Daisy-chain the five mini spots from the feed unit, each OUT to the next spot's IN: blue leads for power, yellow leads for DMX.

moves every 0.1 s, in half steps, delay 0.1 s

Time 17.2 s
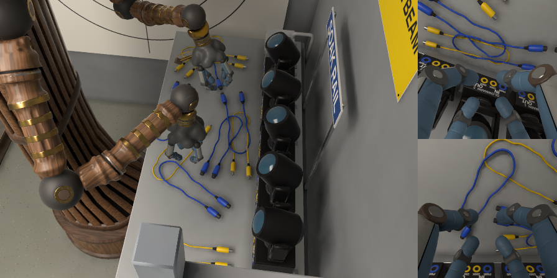C556 R487794436500600500578500562044t500468679i532500679m500531679r468500679e408737370 L514784510533594486422535553044t500532679i531500678m500469678r469500679e422758586

hold
R506508490499506497500r501500500
R515520474499514497500
R528534454499524495500
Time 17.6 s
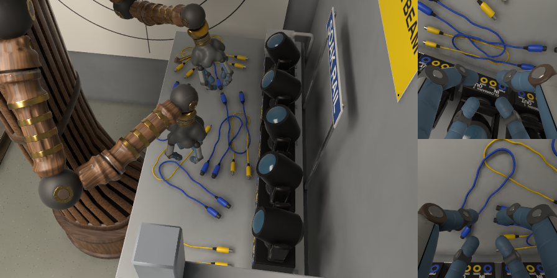C556 R487795436501600499579500561044t500468679i532500679m500531679r468500679e407737370 L514784510533594486422535553044t500532679i531500678m500469678r469500679e422758586

R540548437498532492500
R547556428497538489500
R549558425496540488500
R547556425496538488500
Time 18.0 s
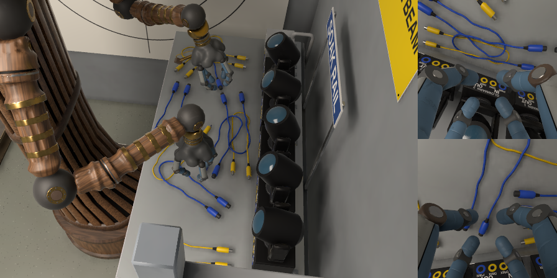C556 R496805423505600498591497541044t500468679i532500679m500531679r469500679e403739371 L514784510533594486422535553044t500532679i531500678m500469678r469500679e422758586

R543552432494536490500
R532538449495528492500
R521522468497516493500
R508508486498508496500
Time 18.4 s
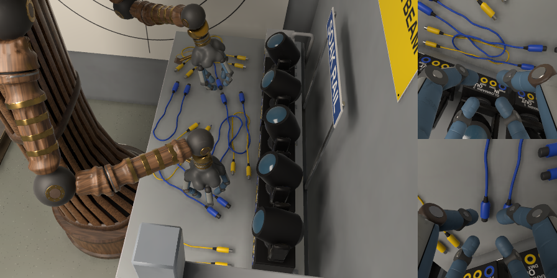C556 R506817408509599493598492516044t500468679i532500679m500531679r469500679e402742375 L514784510533594486422535553044t500532679i531500678m500469678r469500679e422758586

R501500498
hold
hold
R499516502502500501500
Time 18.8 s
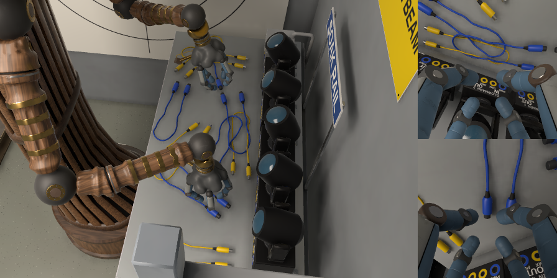C556 R507818406510599492599491513044t500468679i532500679m500531679r469500679e402743376 L514784510533594486422535553044t500532679i531500678m500469678r469500679e422758586

R499536502504500505500
R498554503508500510500
R498566503511502513500
R497566505508502510500
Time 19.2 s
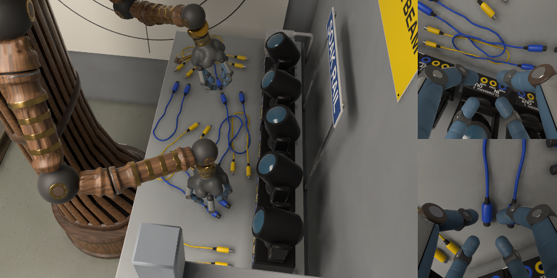C556 R507826406506600495599494512044t500468679i532500679m500531679r469500679e404744378 L514784510533594486422535553044t500532679i531500678m500469678r469500679e422758586

R496558502506500506500e521504512
R497546501e516500507
R498532503t500503500i498500500m500498500r503500500
R496520502t500505500i495500500m500495500r505500500
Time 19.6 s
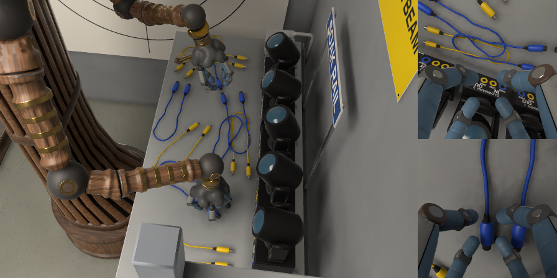C556 R507839406500600500599500512044t500468679i532500679m500531679r469500679e408745381 L514784510533594486422535553044t500532679i531500678m500469678r469500679e422758586

R497510501500500500500t500505500r505500500
R499504502t500505500i495500500m500495500r506500500
Rt500505500i495500500m500501500r500500499
Rt500505500i495500500r500501499
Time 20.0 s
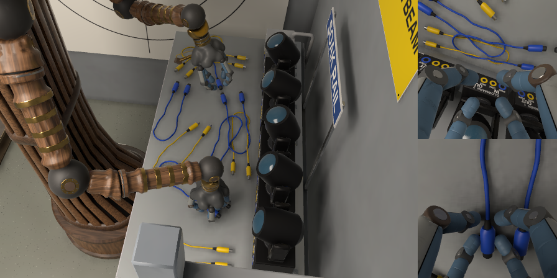C556 R507843406500600500599500512035t500474679i527500679m501528679r473499679e408745382 L514784510533594486422535553044t500532679i531500678m500469678r469500679e422758586

Rt500505500i495500500
Rt500505500i495500500r500501500
Rt500505500i495500500m499500500
Rt500505500i495500500
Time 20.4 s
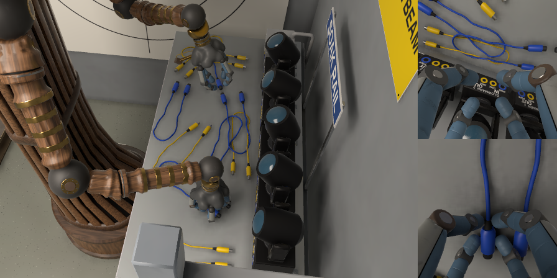C556 R507843406500600500599500512030t500480679i522500679m501530679r473500679e408745382 L514784510533594486422535553044t500532679i531500678m500469678r469500679e422758586

Rt500506500i497500500
Rt500503498i495500497m500494498r506500498
R497498501t500506496i489499494m500488495r512500495
Rt500511493i482499490m500482492r518500492
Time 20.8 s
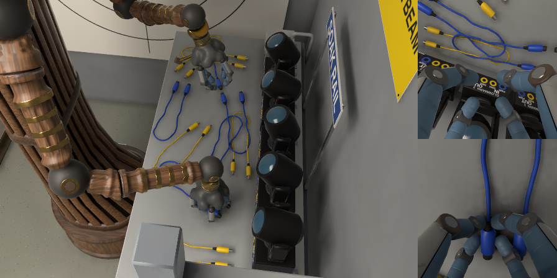C556 R507843406500600500599500512026t500484680i519501680m500530679r473500679e408745382 L514784510533594486422535553044t500532679i531500678m500469678r469500679e422758586

Ri483499491
hold
R499496502r512503494
R499488502
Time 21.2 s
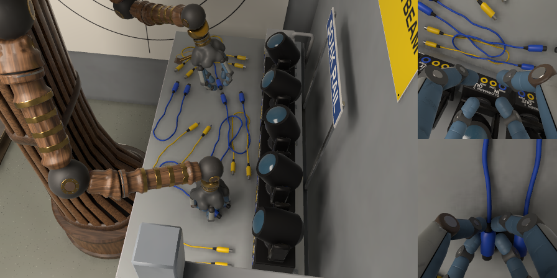C556 R507843406500600500599500512020t500486678i517503678m502525678r478497677e408745382 L514784510533594486422535553044t500532679i531500678m500469678r469500679e422758586

R499476502
R500460496498496499500
R506446490498490499500
R515436474499480497500
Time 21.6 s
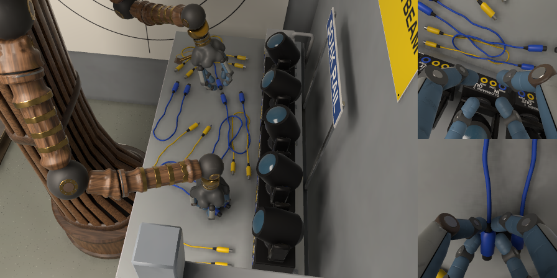C556 R507838406501600500599500513020t500486678i517503678m502525678r478497677e408745381 L514784510533594486422535553044t500532679i531500678m500469678r469500679e422758586

R525434462498470496500
R533446448498462496500
R539464442497458493500e532450449
R542490441497456493500
